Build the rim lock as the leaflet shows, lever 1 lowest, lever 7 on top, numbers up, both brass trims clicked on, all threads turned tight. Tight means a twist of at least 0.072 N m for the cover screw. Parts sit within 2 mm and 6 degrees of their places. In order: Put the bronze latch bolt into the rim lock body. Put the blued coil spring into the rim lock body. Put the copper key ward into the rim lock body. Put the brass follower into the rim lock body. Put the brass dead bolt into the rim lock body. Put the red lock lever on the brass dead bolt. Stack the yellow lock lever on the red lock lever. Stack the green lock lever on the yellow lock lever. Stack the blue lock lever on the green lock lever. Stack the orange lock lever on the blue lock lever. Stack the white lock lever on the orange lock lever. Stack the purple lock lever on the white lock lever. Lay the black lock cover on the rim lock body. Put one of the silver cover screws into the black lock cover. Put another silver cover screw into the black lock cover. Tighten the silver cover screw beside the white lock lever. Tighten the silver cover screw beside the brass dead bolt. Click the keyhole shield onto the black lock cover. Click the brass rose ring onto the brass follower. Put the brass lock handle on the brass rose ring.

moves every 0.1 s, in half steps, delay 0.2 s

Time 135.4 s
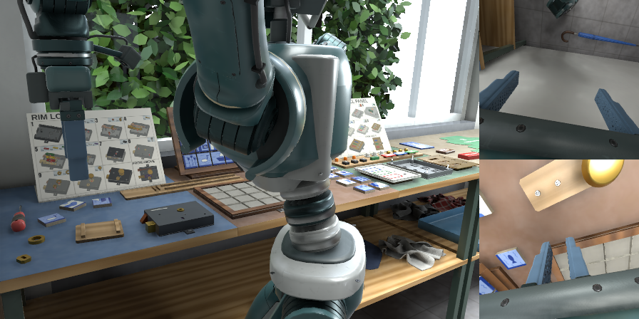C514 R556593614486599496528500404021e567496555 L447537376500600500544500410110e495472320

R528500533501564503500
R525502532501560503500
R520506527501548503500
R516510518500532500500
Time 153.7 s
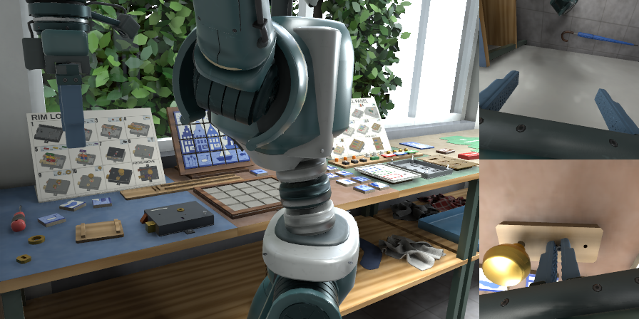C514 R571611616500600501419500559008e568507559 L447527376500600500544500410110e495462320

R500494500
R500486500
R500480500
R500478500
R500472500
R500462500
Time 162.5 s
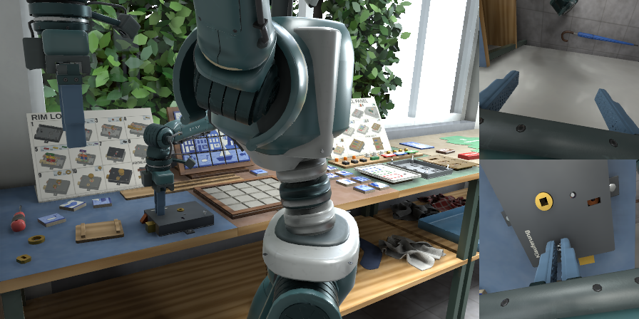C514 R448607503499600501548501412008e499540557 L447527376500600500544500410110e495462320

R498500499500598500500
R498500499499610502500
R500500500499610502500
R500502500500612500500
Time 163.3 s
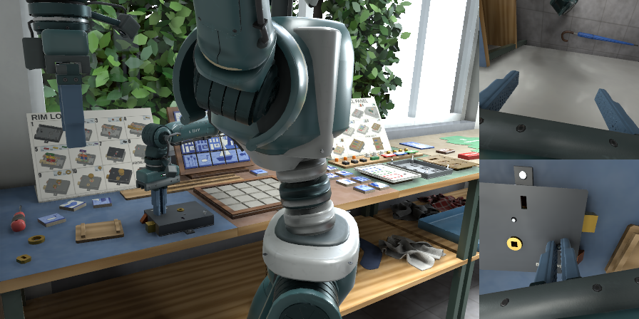C514 R448607502500600500420500441008e502548554 L447527376500600500544500410110e495462320

R502502501499608502500
R502502501500608500500
R502502501500610500500
R502502501500608500500
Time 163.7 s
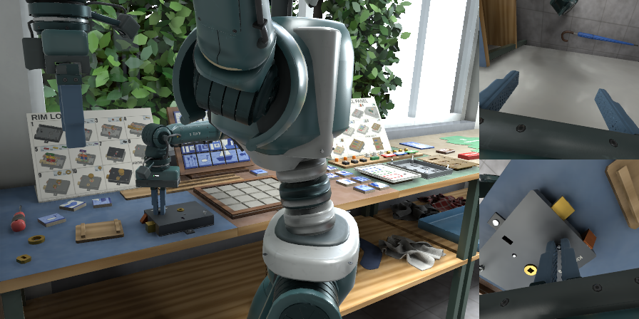C514 R448607502500600500404500529008e505553552 L447527376500600500544500410110e495462320

R502502501500610500500e513530482
R502502501500610500500
R503502499500610500500
R504502500500610500500
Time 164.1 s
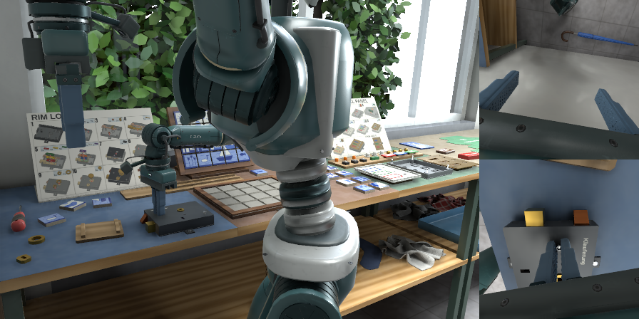C514 R448607502500600499448500585008e507559548 L447527376500600500544500410110e495462320

R504502500500610500500e509516486
R504502500501610498500e504510491
R503502499501608498500e502504496
R503502499500610500500e499496502
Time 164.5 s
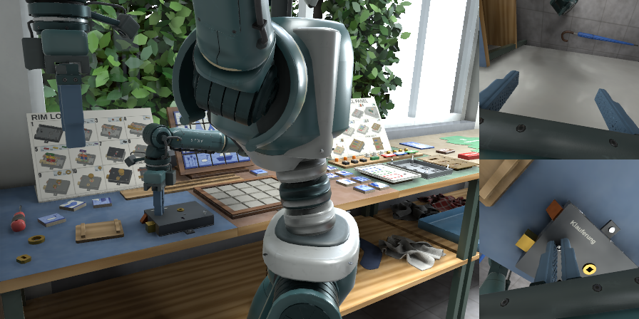C514 R448607503500600500537501593008e509563545 L447527376500600500544500410110e495462320

R503502499500608500500e500500500
R503502499500608500500e501504498
R503502499500606500500e501502498
R503502499498588499500e500500500
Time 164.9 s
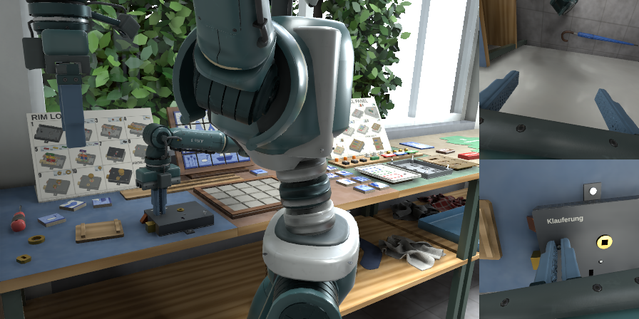C514 R448607503499600500589501545008e509563545 L447527376500600500544500410110e495462320

R503502499498566499500
R501502498500536500500
R501502498500512500500
hold
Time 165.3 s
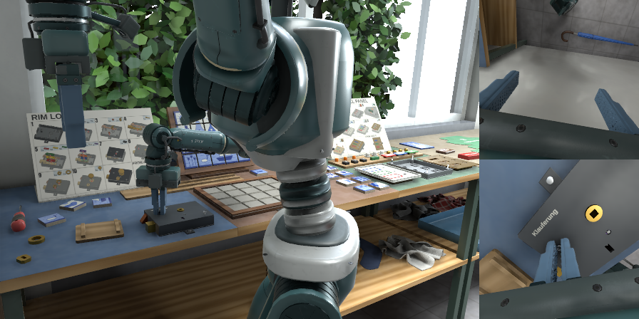C514 R448607503500600500599500487008e510564544 L447527376500600500544500410110e495462320

hold
R501502498500474500510
R501502498500446500506
R501500498500418500500
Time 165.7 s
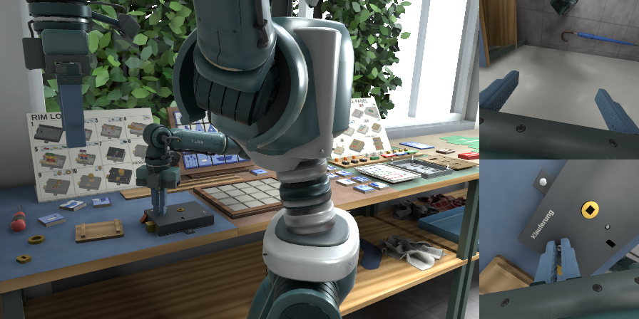C514 R448607503499600500600501491009e509563545 L447527376500600500544500410110e495462320

R500500500500402500500
R500500500500394500500
R500500500501394498500
R499500502501394498500
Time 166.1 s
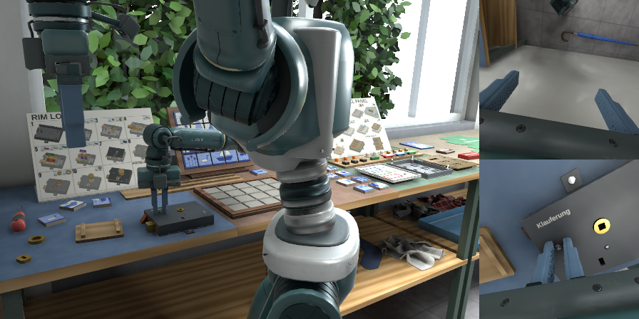C514 R448607502500600500588501548014e507558549 L447527376500600500544500410110e495462320

R500500500498392499500
R500500500498392499500
R500500500500392500500
R500500500500394500500
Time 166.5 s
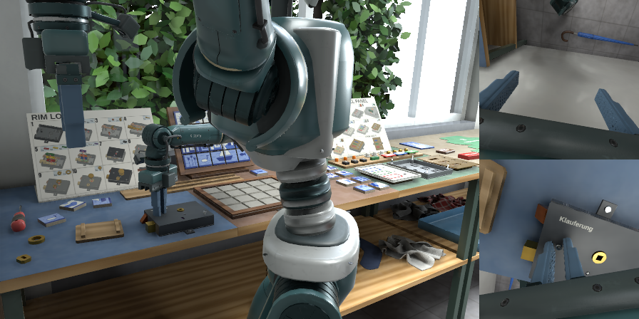C514 R448607502500600499515501599014e505553552 L447527376500600500544500410110e495462320

R500500500500394500500
R500500500500394500500
R500500500501392498500
R500500500501392498500
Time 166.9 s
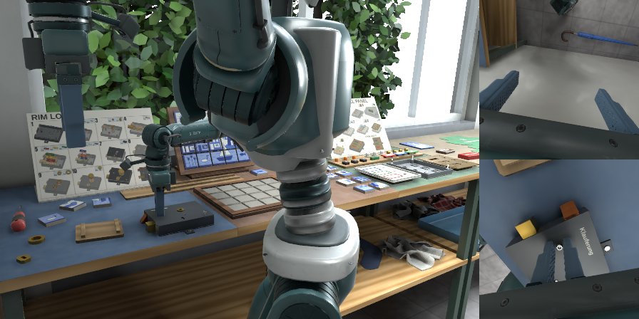C514 R448607503500600500440500580014e502548554 L447527376500600500544500410110e495462320

R500500500500392500500
R500500500498394499500
R500500500499394497500
R500498500500394500500
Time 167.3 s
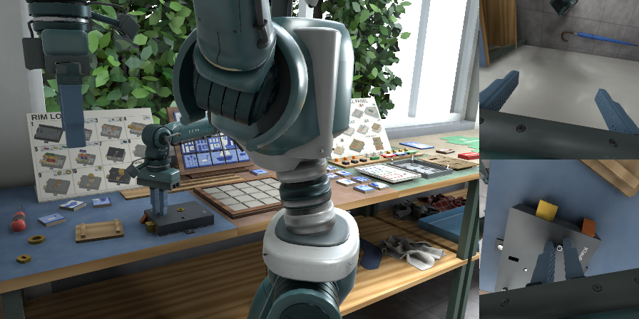C514 R448607503500600501402500521014e500544556 L447527376500600500544500410110e495462320

R500500500500392500500
R500500500500392500500
R497500501500394500500
R498500499501394498500
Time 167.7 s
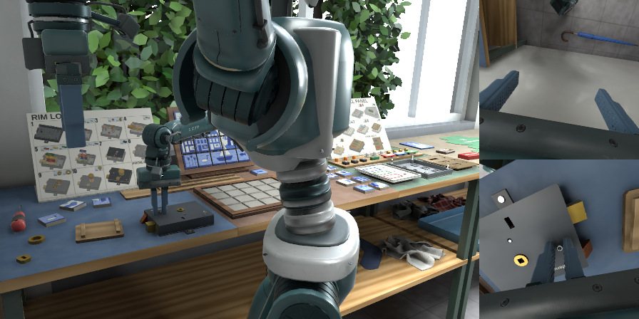C514 R448607503500600500417500444014e499540557 L447527376500600500544500410110e495462320

R500500500501392498500
R500500500500394500500
R500500500500396500486
R500500500500412500500
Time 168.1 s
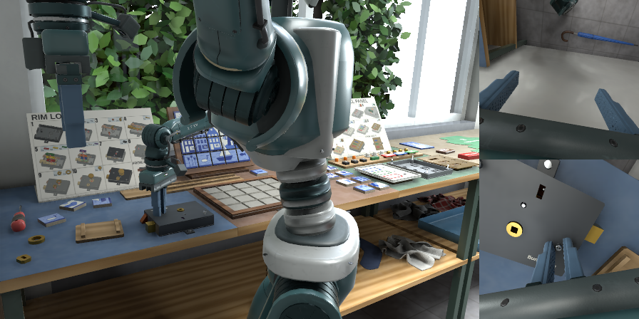C514 R448607503500600500492500400014e497537558 L447527376500600500544500410110e495462320

R500500500500440500500
R500500500500490500500
R500500500500540500500
R500500500500578500500
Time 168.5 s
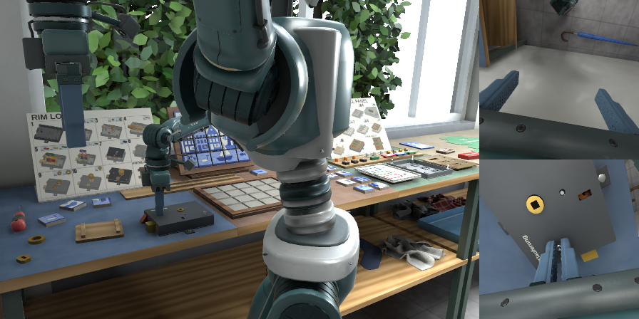C514 R448607503499600500533500406008e496535558 L447527376500600500544500410110e495462320

R500500500500600500500
R500500500500606500500
R500500500500608500500
R500500500499610502500
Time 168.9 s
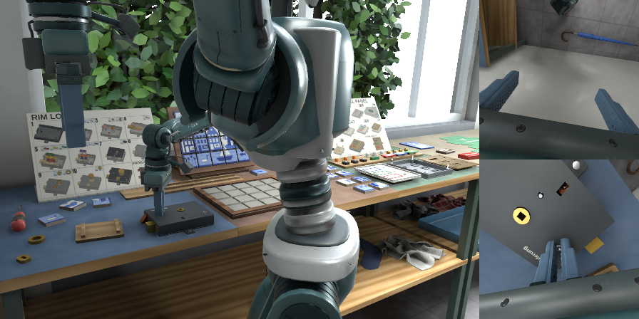C514 R448607503500600501466501406008e498538557 L447527376500600500544500410110e495462320

R500500500499610502500
R500500500500612500500
R500502500500610500500
R500502500499610502500
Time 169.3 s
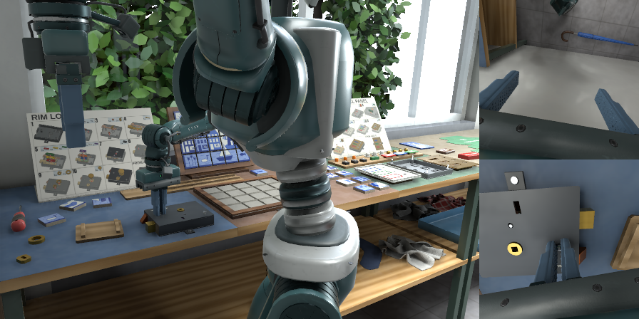C514 R448607503501600500408501461008e499542556 L447527376500600500544500410110e495462320

R500502500502610501500
R500502500502610501500e506512496
R502502501500610500500
R502502501500610500500
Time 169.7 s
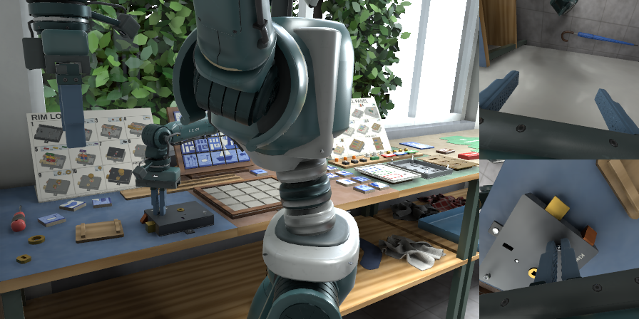C514 R448607503500600500405500532008e501546555 L447527376500600500544500410110e495462320

R502502501500610500500
R503502499500608500500
R503502499500610500500
R503502499500612500500
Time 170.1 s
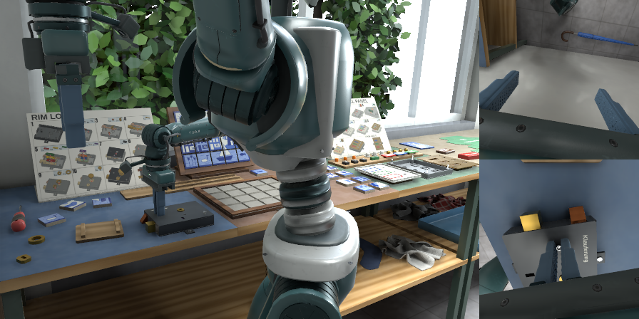C514 R448607503500600499459501591008e503550554 L447527376500600500544500410110e495462320

R503502499500610500500
R503502499500610500500
R503502499500608500500
R503502499500610500500
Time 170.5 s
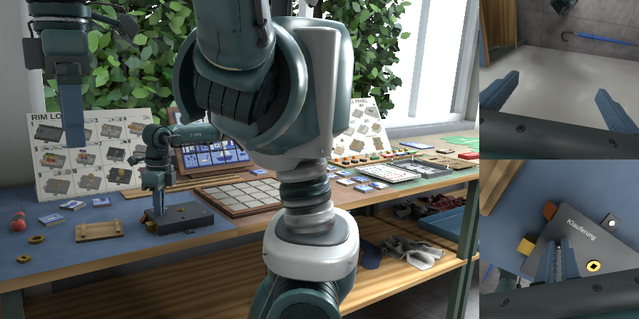C514 R448607503500600499540501592008e506555551 L447527376500600500544500410110e495462320

R503502499500610500500
R503502499500610500500
R503502499500612500500
R503502499500612500500
